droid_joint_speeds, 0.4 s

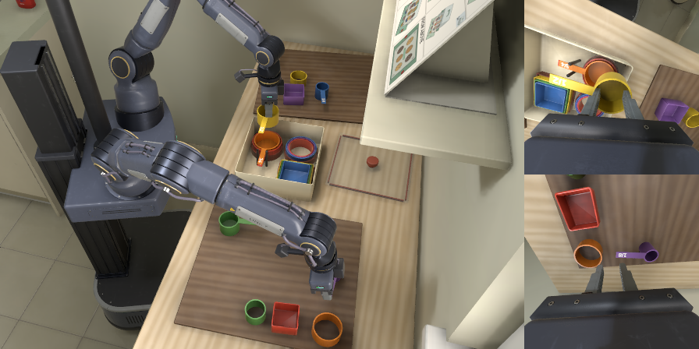R joints 39 43 11 50 -22 65 -13, 557 -578 123, 20 -5 -98, 28 96 1, 29. L joints -28 41 -2 87 -19 63 32, 481 28 143, 0 0 -100, 7 100 0, 41. Torso joints 533. Base. Camera 350 -1082 1143, 6 65 -76, 100 -10 0

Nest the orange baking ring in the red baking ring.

[0.17, 0.36, 0.03, -0.61, 0.08, 0.12, -0.33, 0.73, -0.11, 0.10, 0.02, -0.04, 0.01, -0.02, 0.13, 0.60, 0.000, 0.000, 0.000, 0.000]
